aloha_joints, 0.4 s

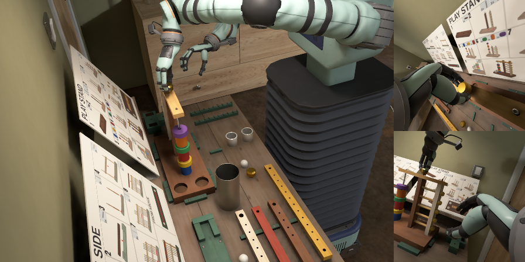R joints 9 60 -31 137 7 -46 102, 418 -165 210, 46 54 -71, 86 -8 50, 46, tips 12 10 105, 18 69 105, 4 68 105. L joints 114 23 -101 71 126 -115 161, 549 37 306, 0 0 -100, -55 -84 0, 26, tips 13 -20 104, 17 -59 105, 4 -58 105. Torso joints 309. Base. Camera 691 941 882, -18 -75 -64, -95 30 -9
[1.992, 0.409, -1.757, 1.240, 2.204, -1.999, 2.810, 0.32, 0.013, -0.020, 0.104, 0.017, -0.059, 0.105, 0.004, -0.058, 0.105, 0.151, 1.039, -0.539, 2.397, 0.131, -0.811, 1.785, 0.57, 0.012, 0.010, 0.105, 0.018, 0.069, 0.105, 0.004, 0.068, 0.105, 0.309, 0.000, 0.000, 0.000]

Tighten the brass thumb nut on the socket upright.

[1.913, 0.557, -1.632, 1.467, 1.900, -1.838, 2.485, 0.13, 0.013, -0.032, 0.101, 0.018, -0.051, 0.103, 0.004, -0.053, 0.104, 0.153, 1.037, -0.541, 2.399, 0.132, -0.816, 1.784, 0.57, 0.013, 0.009, 0.105, 0.018, 0.068, 0.105, 0.004, 0.068, 0.105, 0.309, 0.000, 0.000, 0.000]
